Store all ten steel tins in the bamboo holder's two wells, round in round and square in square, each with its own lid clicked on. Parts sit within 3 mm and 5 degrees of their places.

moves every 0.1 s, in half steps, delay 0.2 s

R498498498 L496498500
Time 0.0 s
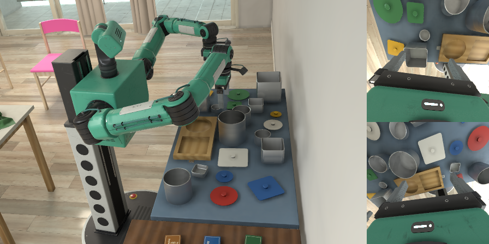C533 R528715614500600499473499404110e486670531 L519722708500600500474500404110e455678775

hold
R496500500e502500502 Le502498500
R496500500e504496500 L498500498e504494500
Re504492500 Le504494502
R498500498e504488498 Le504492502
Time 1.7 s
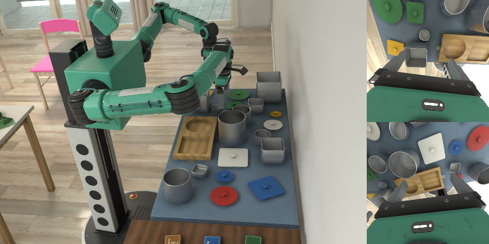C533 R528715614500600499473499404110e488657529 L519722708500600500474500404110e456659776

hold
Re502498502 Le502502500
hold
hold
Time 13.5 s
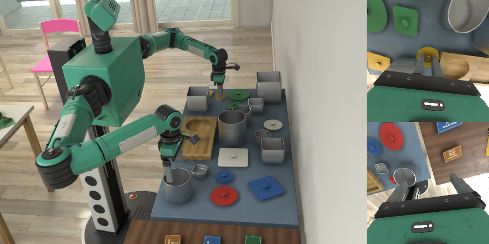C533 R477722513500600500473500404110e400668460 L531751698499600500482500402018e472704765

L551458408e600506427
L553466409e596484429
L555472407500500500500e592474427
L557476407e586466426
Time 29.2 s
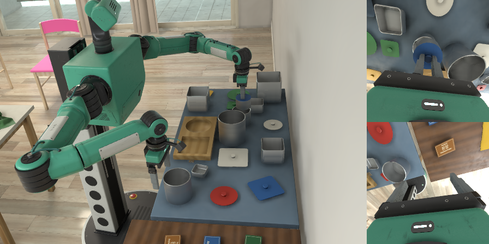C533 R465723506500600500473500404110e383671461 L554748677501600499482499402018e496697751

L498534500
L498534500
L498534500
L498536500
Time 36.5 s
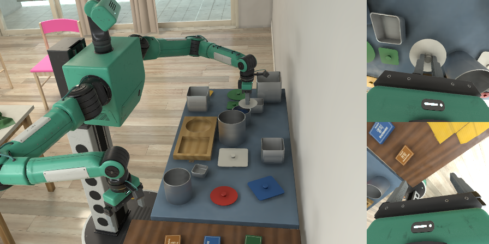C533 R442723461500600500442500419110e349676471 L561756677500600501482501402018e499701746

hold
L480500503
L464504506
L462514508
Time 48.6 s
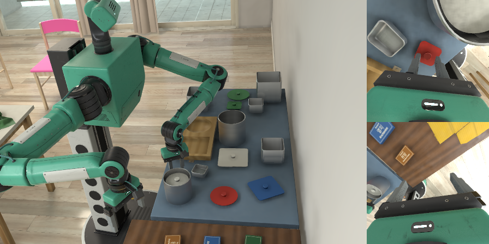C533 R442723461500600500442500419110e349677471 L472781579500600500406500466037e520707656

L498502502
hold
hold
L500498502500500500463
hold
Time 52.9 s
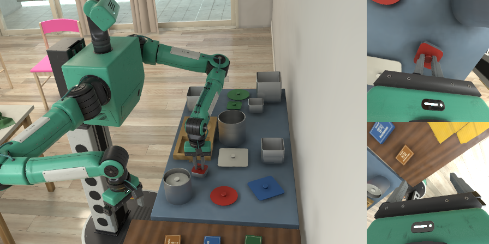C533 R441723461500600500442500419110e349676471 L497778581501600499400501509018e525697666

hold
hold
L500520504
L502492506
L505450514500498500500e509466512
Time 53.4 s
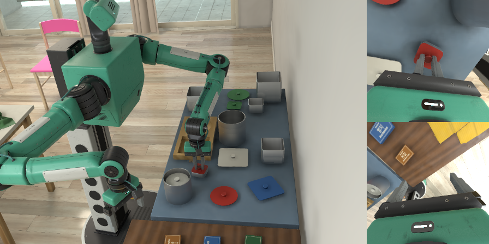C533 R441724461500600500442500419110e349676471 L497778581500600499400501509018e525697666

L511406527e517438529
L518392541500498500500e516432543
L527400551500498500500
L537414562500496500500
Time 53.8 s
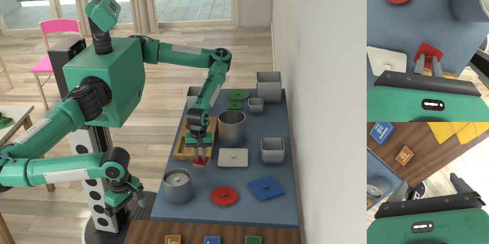C533 R442723461500600500442500419110e349677471 L500762586500600499400500508018e528687672

L544426572
L550438581500496500500
L552448585500494500500
L554460589e485468595
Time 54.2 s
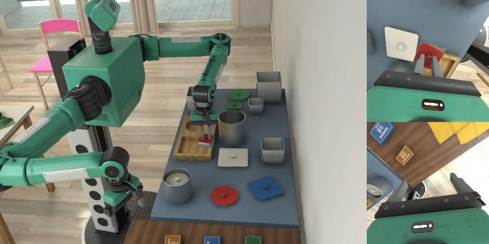C533 R442723461500600500442500419110e349676471 L509746601500600499400500505018e529677691

L555468593502496500500
L559474593502494500500
L559480595500494500500
L559486595500494498500
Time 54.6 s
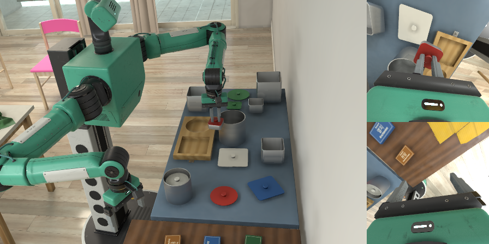C533 R442723461500600500442500419110e349677471 L522738620500600499400500501018e524672713

L559490597e460490584
L559494597500496500500e458492576
L559496595500494500500e459496568
L559498595500494498500
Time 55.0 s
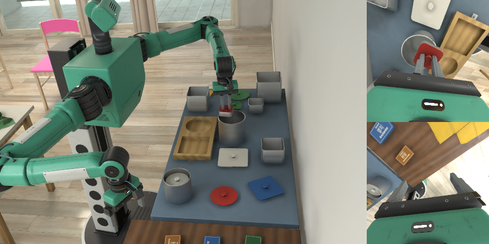C533 R442723461500600500442500419110e349678471 L535736641500600499400500498018e515670732

L559502597502494498500
L559504597502494500500
L559504595500496500500
L559506595500496500500e468502536
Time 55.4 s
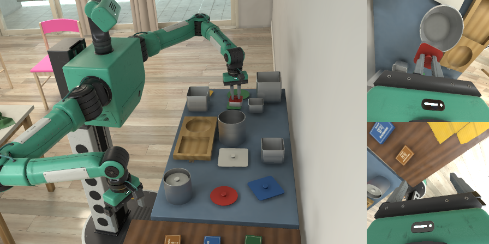C533 R442723461500600500442500419110e349677471 L548736662500600499400500493018e506671745

L559510595500494498500e473498529
L559516595500494498500e479504523
L557522593500494498500e481510517
L556528591e492508510
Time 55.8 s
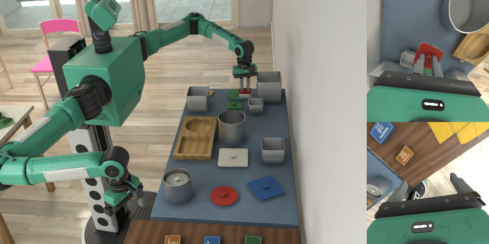C533 R442723461500600500442500419110e349676471 L562739683500600499401500490018e499672752

L556536587500496500500
L546548574500494500500
L535556558
L520554535
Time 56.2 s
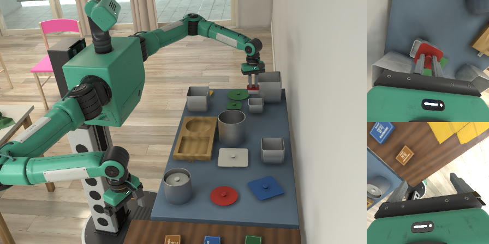C533 R442723461500600500442500419110e349676471 L573747702500600499401500486018e497674754

L509546516
L502526506
hold
hold
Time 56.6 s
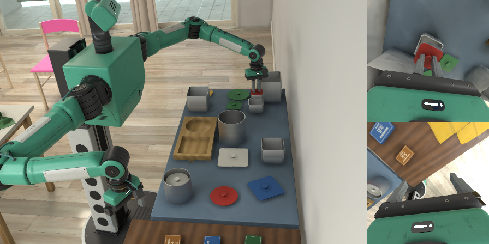C533 R442723461500600500442500419110e349676471 L576757707500600499401500486018e498678753

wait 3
L498498498
hold
L498498498
hold
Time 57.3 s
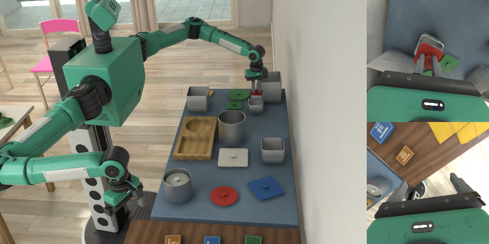C533 R442723461500600500442500419110e349676471 L576757707501600499401500486018e498678753

hold
hold
L498504506500498500500
L496512508500496500500
L494520508
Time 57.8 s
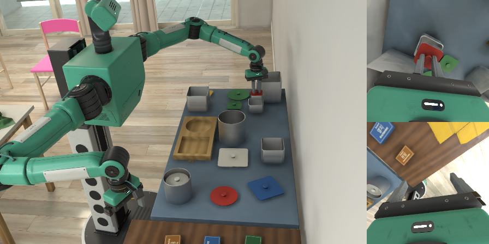C533 R442723461500600500442500419110e349676471 L576757706501600499401500485018e498678753

L496526504
L498530502
L498532502e506506492
Re504504498 L498532502e506506492
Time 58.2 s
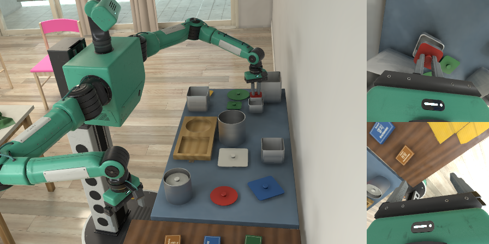C533 R442723461500600500442500419110e349676471 L576763708500600499401500484018e499680752

L498534500e508510490
L498536500
L500534500
L498528500
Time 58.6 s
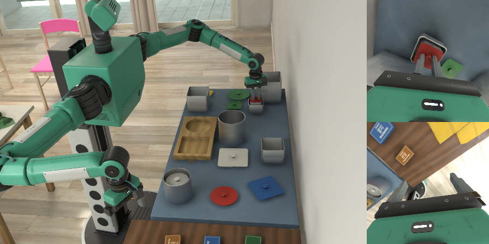C533 R442723461500600500442500419110e349677471 L576770708500600499401500484018e500682751

L498520502
L498510502
hold
hold
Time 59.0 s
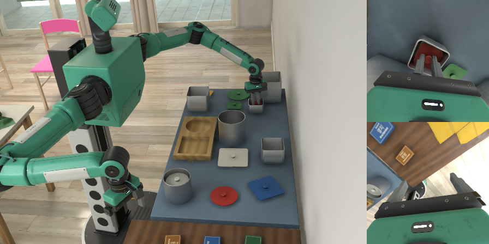C533 R442723461500600500442500419110e349677471 L576776708500600499401500484018e501684749

hold
L500498500500500500519
hold
L498498502
hold
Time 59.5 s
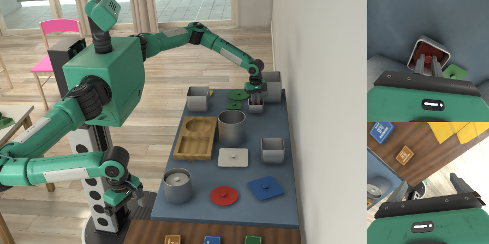C533 R442723461500600500442500419110e349677471 L576777708501600499401500484033e501684749

L498488502
L498470500
L492456504500502500500
L479448511500504500500
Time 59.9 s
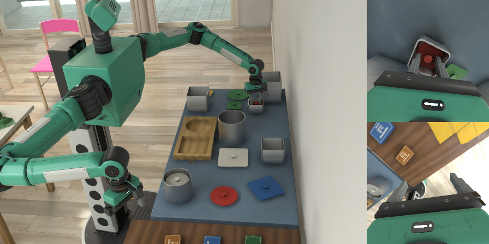C533 R442723461500600500442500419110e349677471 L576775708500600499401500484037e500683750

L455456522500510500500
L430472533500518500500
L416490540500524500500e435482553
L410504542502526500500
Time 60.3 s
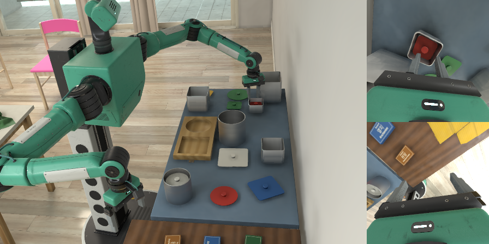C533 R442723461500600500442500419110e349677471 L569766711501600499401501490037e492679758

L420516536502522500500
L438530529500516502500
L463538518498510502500
L484540507
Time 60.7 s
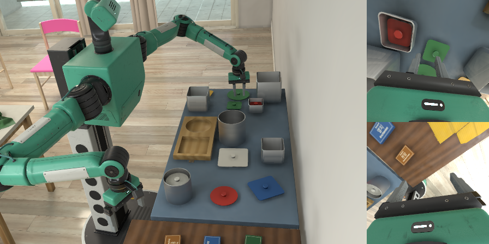C533 R442723461500600500442500419110e349677471 L552767719501600500400501507037e479678767

L496528502
hold
hold
L498498500
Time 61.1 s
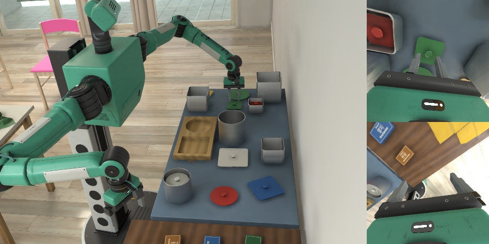C533 R442723461500600500442500419110e349677471 L549775721500600500400500510037e479679767

hold
L498510502
L494530504
L494540504
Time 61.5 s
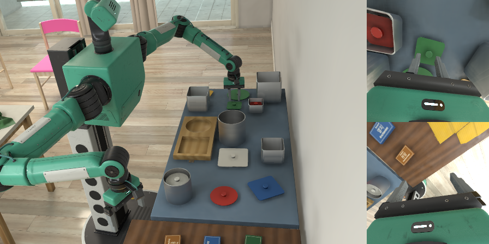C533 R442723461500600500442500419110e349677471 L548775721500600500400500510037e479679767

L496534502
L498520500
hold
hold
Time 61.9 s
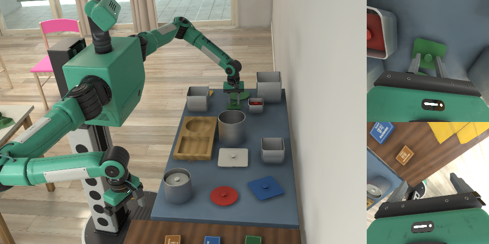C533 R442723461500600500442500419110e349677471 L548783721500600500400500510037e481681766

hold
hold
L500500502500500500463
hold
hold
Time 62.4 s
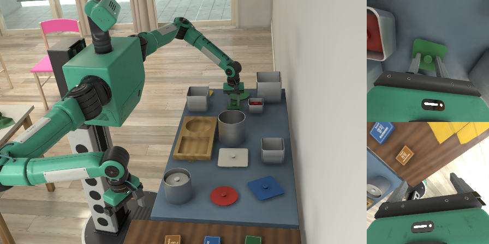C533 R442723461500600500442500419110e349677471 L548783721500600500400500510027e481681766

hold
L498498500
L498480500
L500458498
L508430494
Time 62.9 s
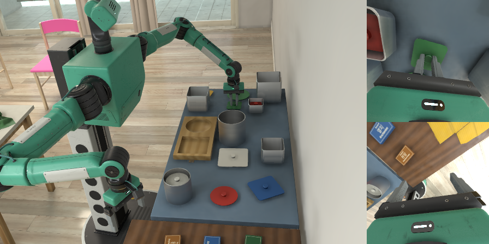C533 R442723461500600500442500419110e349677471 L548781721500600500400500510018e480681766

L517414485e500478502
L535420472500498500500
L554442457502496500500
L567472447502496500500
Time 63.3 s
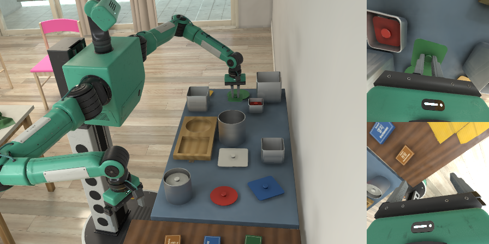C533 R441723461500600500442500419110e349677471 L552765718500600500400500509018e480677766

L571492443500496500500
L556500453
L538500470
L519498487
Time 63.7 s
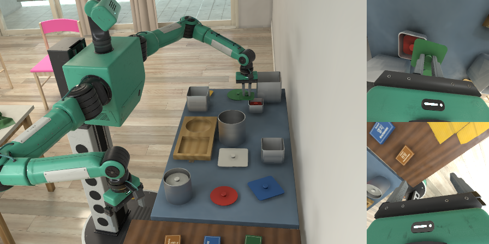C533 R442723461500600500442500419110e349677471 L567762706499600500400499506018e494679757

hold
L498498500
hold
L502500502
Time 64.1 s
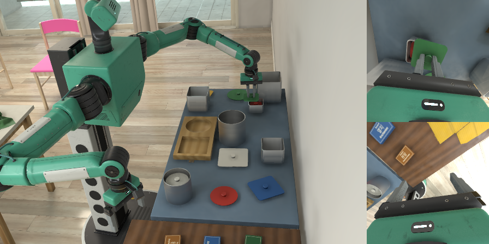C533 R442723461500600500442500419110e349677471 L569762704500600500400500506018e496679755

L516502509500498498500e508498492
L529504515500496498500e515498487
L531514518500496500500e517506483
L523526515500496500500e517510483
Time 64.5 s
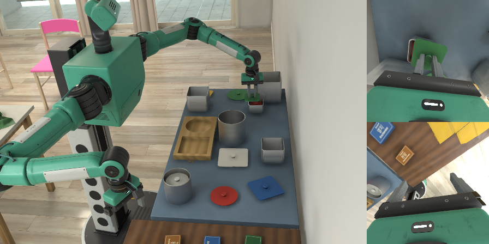C533 R442723461500600500442500419110e349677471 L573763706501600500400501505018e498679753

L512526509
L502520504
L500516500
L498516500
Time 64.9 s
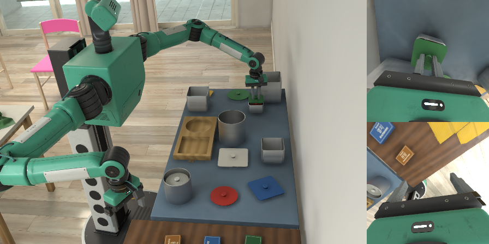C533 R442723461500600500442500419110e349677471 L576768708500600500400500503018e500681751

L498516500
L498514502
L498508502
hold
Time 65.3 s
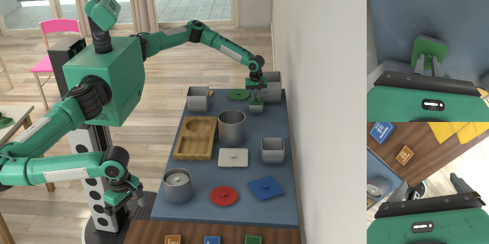C533 R442723461500600500442500419110e349677471 L576771708500600500400500503018e500682750

hold
L498522502
L498534502
L500540500
L498548502
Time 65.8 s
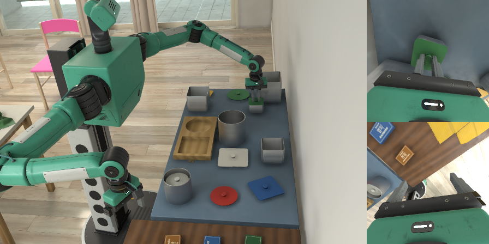C533 R441723461500600500442501419110e349677471 L576771708501600500400501503018e501682750

L498550502
hold
hold
L498530502
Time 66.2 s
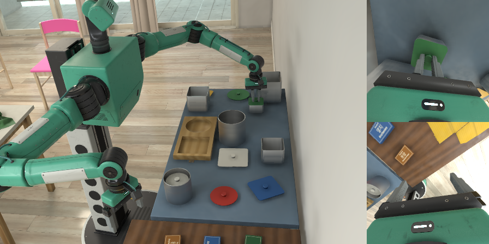C533 R441724460501600501442501419110e350677471 L576771708501600500400501503018e501683749

L498506500
L498476492
L497444480e504476500
L494428452
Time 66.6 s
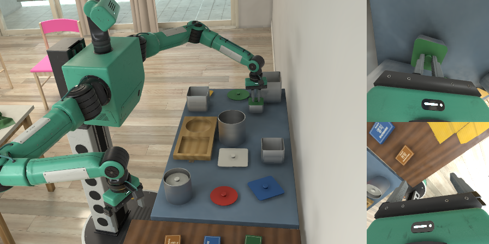C533 R442723461500600500442500419110e349677471 L576770707500600500400500503018e500682750

L494432426
L495448408
L499462404
L499472400e540488452
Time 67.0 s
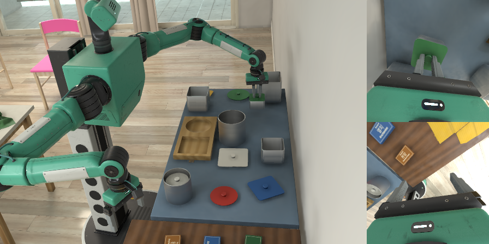C533 R441723461500600500442500419110e349677471 L576757692501600500400501503018e504678747

L497474400
L495474400
L495478400
L497482400
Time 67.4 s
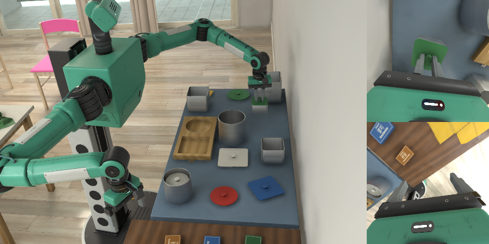C533 R442723461500600500442500419110e349678471 L576751670500600500400500503018e512676736

L497484398e540494428
L497484398e536492426
L497484398e534496422
L497486400e532498418
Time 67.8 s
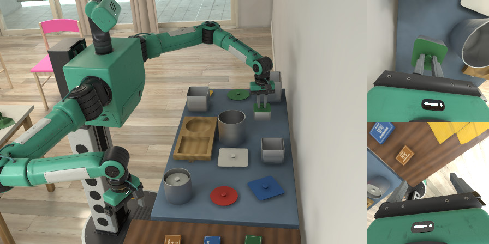C533 R442723461500600500442500419110e349677471 L575748647500600500400500503018e521675721

Re502500498 L497488400500502498500
L497482398
L497484400
L497488400
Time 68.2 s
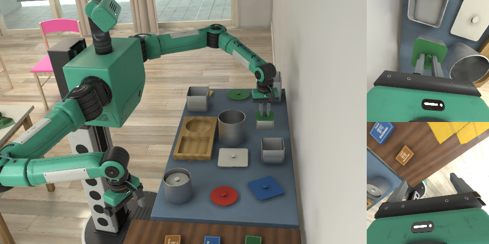C533 R442723460500600500442500419110e349677471 L575745624501600501400501504018e527674703

L499488400
L497490406
L496492418
L497500446e499500440
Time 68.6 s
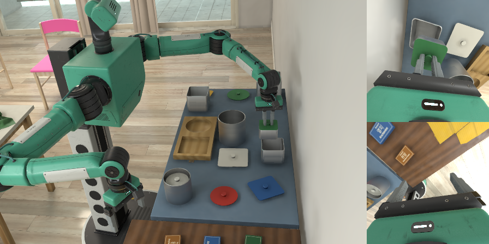C533 R442723460500600500442500419110e349677471 L575743602501600501400501504018e529675683

L497508474
L500506494
hold
hold
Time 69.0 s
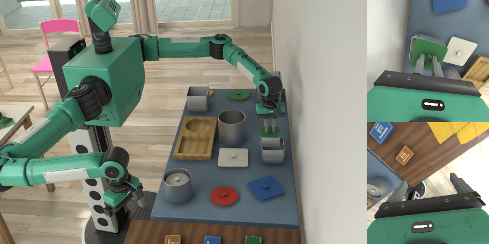C533 R442723461500600500442500419110e349677471 L575745594501600500400501504018e529676675

hold
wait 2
L498496504
L498496506
hold
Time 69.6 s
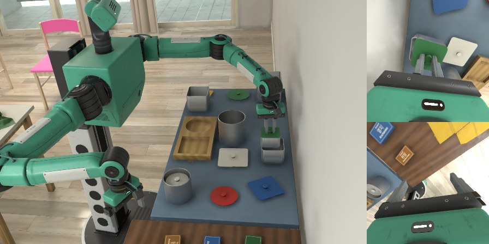C533 R442723461500600500442500419110e349677471 L575745594501600500400501504018e529676675

hold
hold
L509500516
L518506531500498500500
L520516535
